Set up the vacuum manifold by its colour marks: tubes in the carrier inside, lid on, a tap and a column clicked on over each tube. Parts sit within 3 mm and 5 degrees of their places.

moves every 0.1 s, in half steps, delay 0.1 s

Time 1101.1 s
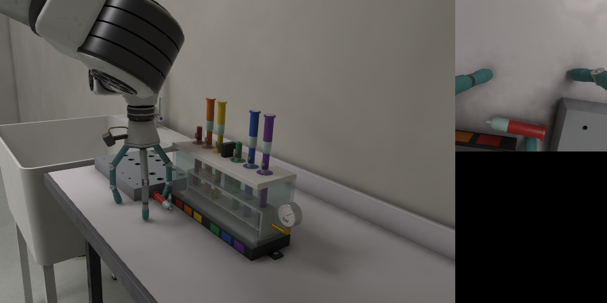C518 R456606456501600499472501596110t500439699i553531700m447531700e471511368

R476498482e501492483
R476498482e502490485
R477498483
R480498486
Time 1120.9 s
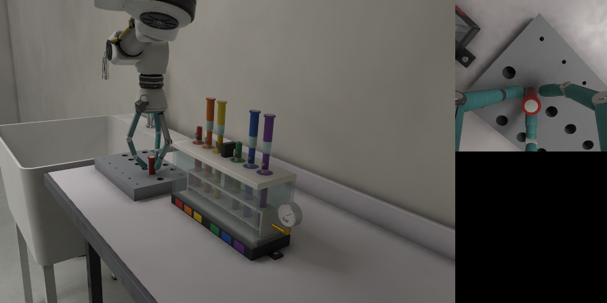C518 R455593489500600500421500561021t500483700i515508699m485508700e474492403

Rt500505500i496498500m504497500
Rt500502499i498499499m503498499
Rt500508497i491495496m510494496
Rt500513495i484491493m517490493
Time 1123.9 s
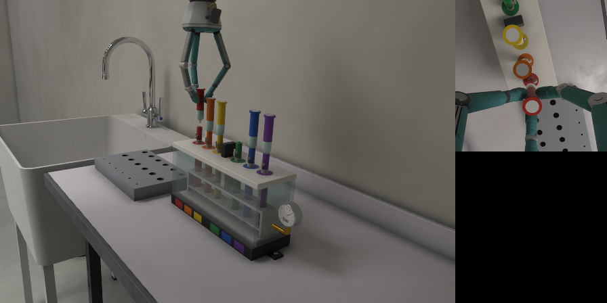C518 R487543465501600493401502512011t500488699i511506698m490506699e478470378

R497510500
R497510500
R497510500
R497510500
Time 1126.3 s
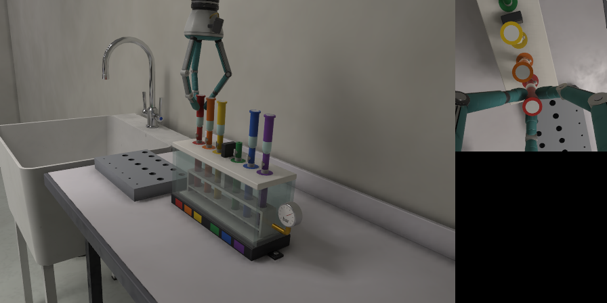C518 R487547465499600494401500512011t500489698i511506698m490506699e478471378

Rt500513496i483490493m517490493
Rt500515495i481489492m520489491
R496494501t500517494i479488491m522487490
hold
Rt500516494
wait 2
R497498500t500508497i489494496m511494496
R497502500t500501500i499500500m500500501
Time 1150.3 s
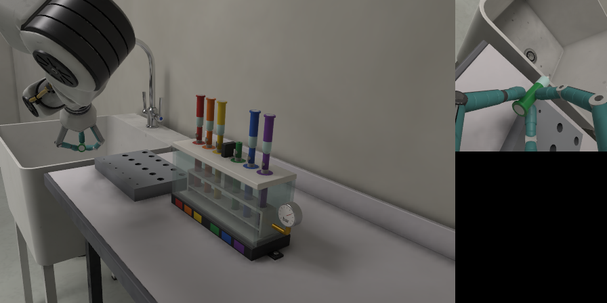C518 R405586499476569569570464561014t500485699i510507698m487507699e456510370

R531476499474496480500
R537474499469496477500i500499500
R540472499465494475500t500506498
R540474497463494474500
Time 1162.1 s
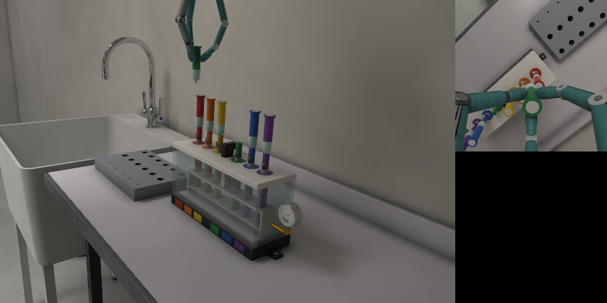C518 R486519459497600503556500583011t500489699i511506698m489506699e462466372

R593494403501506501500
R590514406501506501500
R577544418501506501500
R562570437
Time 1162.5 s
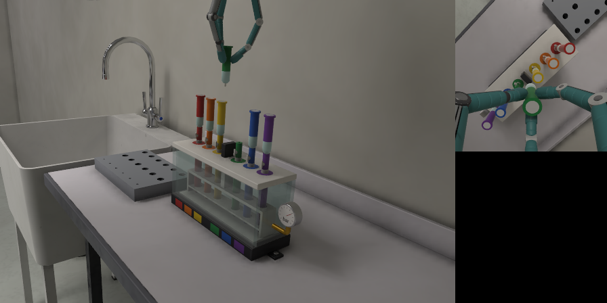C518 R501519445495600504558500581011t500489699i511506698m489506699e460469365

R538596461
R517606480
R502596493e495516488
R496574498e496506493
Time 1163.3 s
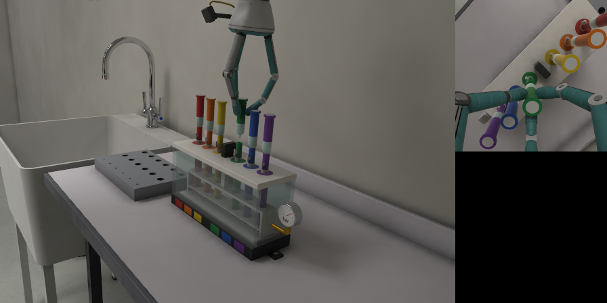C518 R509543436495600504560500580011t500489699i511506698m489506699e458474359

hold
hold
R494498500i487493495m514491494
R494502500500500497500
R494504500
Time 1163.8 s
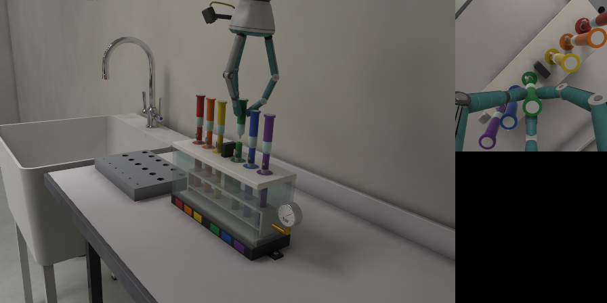C518 R509543437495600504560500580011t500489699i511506698m489506699e458474359

R496508498
R496508498
R496510498
R496510501
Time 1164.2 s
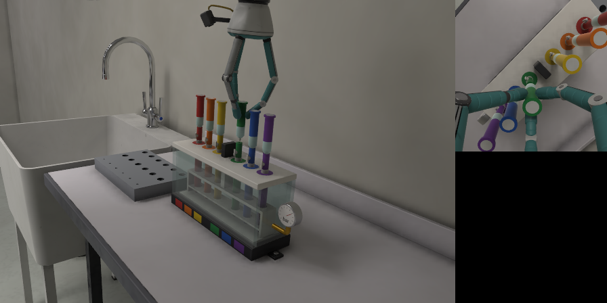C518 R509545436496600504560499580011t500489699i511506698m489506699e458475359

R496510501
hold
hold
hold
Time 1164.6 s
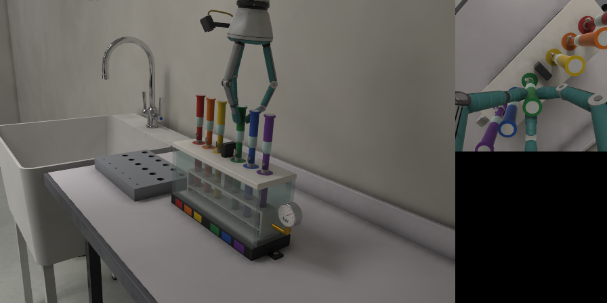C518 R509547436496600504560499580011t500489699i511506698m489506699e458475359

R496500498
R496504498
R496510498501500499500
R496516498t500512495i485491494m517490492
R496524498t500514495i483490493m519489492
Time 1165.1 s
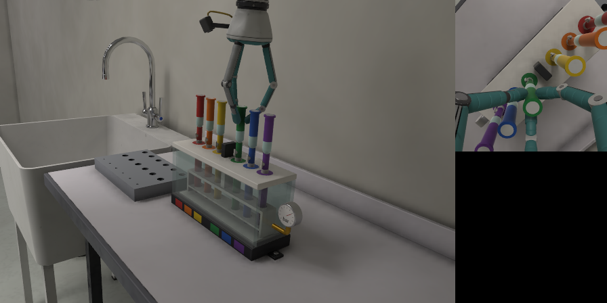C518 R509547437497600504560499580011t500489699i511507698m489506699e458475358

R496530498t500515494i481489492m521488491
R497532500t500515495
Ri480488492m520488492
R499518499t500515495
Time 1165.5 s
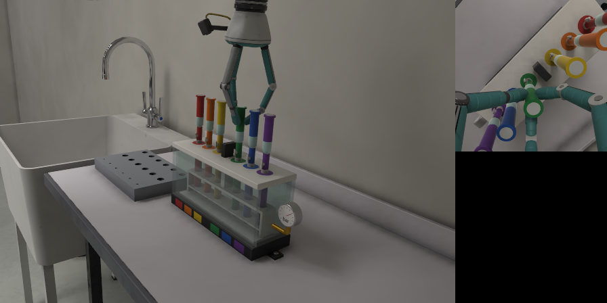C518 R509548437498600505560497580010t500489698i510506698m490506698e458475358

R499504499
R499498499
R499494499
R496492498
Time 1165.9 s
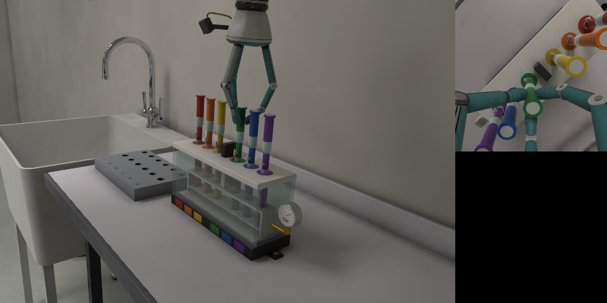C518 R509547437497600505560498580010t500489698i510506698m489506698e458475358

hold
hold
R496492498t500511497i487493495m514492495
hold
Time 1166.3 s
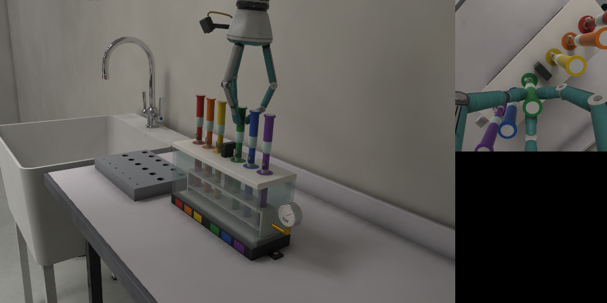C518 R509547436497600504560498580011t500489698i510506698m489506698e458475358

hold
Rt500513495i484491493m517491493
R496494501t500514494i482489492m519489491
Rt500516494i480488491m521488490
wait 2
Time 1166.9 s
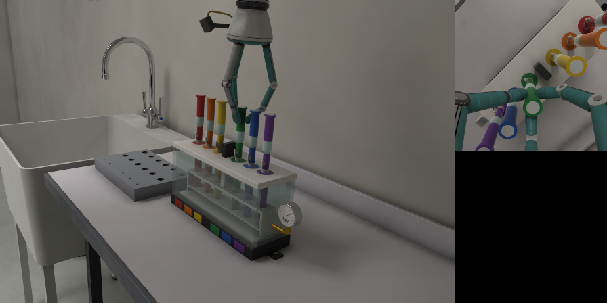C518 R509547436497600504560498580011t500489698i511507699m489507699e457475358

R496496501t500508497i490494496m511494496
R496498501t500499500i500500501m500500501
Ri501500500m499500500
Rt500499500i501501500m499501500
R496494498t500499499i502501499m499501499
R496492498t500498500i502502500m498502500
R496486498t500491500i507504500m493504500
R497480500t500492501
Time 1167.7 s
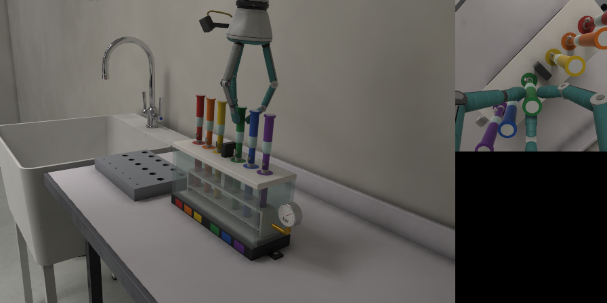C518 R509547436497600504560498580016t500486698i513508699m487507699e457475358

R497464500t500494501
R493446498t500498501i502501501
R475430493m499501500
R454424488t500497500i503502500m497502500
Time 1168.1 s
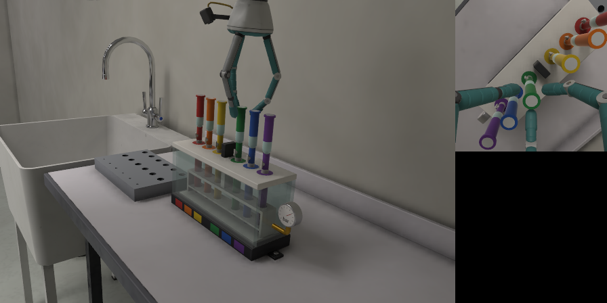C518 R509542436497600505560498580032t500477699i519511699m480511699e457475358

R429424480t500491500i508504500m492504500
R409428474t500486500i512507500m488507500
R397434472t500484500i514508500m486508500
R390444470t500486500i513508500m487508500
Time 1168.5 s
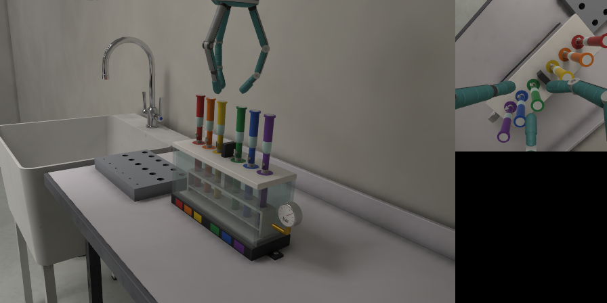C518 R500530434497600505560498580050t500468700i527516700m473516699e455474352

R390458470
R397472472
R419492479
R444508486
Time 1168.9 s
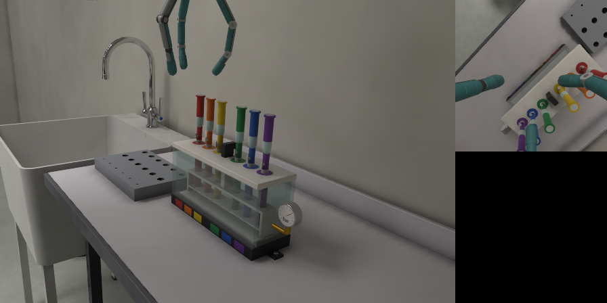C518 R482522429498600505560498580079t500454700i540523700m460523699e450475344

R469512493
hold
hold
hold
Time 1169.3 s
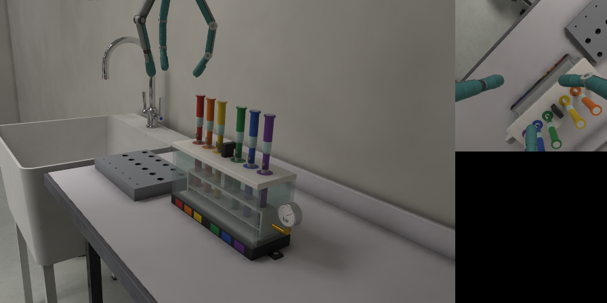C518 R476524427497600504560498580079t500454700i540523700m460523699e448476341

hold
R497498500
hold
hold
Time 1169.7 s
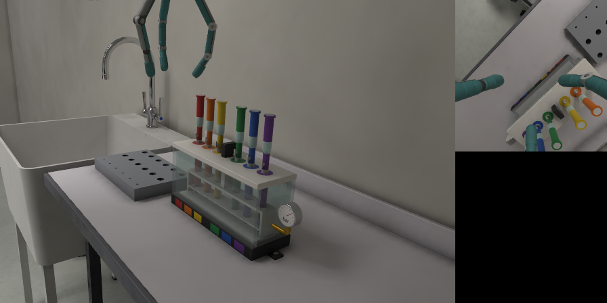C518 R475524427497600504560498580079t500454700i540523700m460523699e448476341

hold
hold
hold
hold
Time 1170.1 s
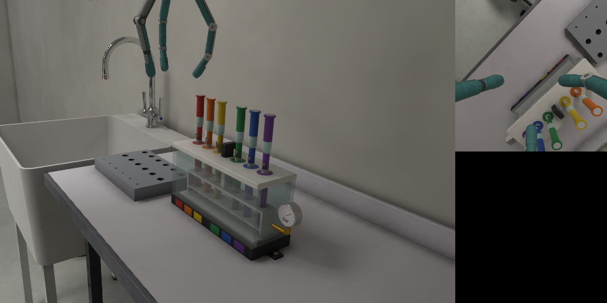C518 R476524427497600504560498580079t500454700i540523700m460523699e448476341

done
